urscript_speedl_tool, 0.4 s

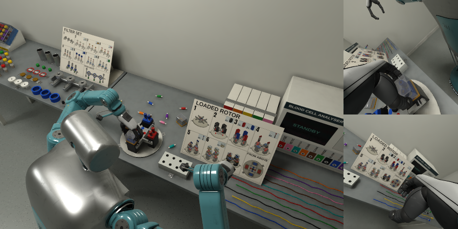R 160 780 401, 0 100 0, 70 0 71, 51, tips 15 14 124, 21 79 125, 4 80 125. L -197 963 743, 0 100 -1, -89 0 46, 54, tips 14 -11 124, 22 -80 125, 4 -81 125. Base. Camera 1092, 0 74 68, 100 0 0

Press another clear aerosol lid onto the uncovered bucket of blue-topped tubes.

speedl(in_tool([0.000, 0.000, 0.000, 0.00, 0.00, 0.00]), a=5) # right
rq_move(121) # right
set_thumb([0.000, 0.000, 0.000]) # right
set_index([0.000, 0.000, 0.000]) # right
set_middle([0.000, 0.000, 0.000]) # right
speedl(in_tool([0.000, 0.000, -0.018, 0.00, 0.00, 0.00]), a=5) # left
rq_move(96) # left
set_thumb([0.003, -0.005, 0.000]) # left
set_index([-0.003, -0.003, 0.000]) # left
set_middle([0.000, 0.003, 0.002]) # left
set_base([0.000, 0.000, 0.000])
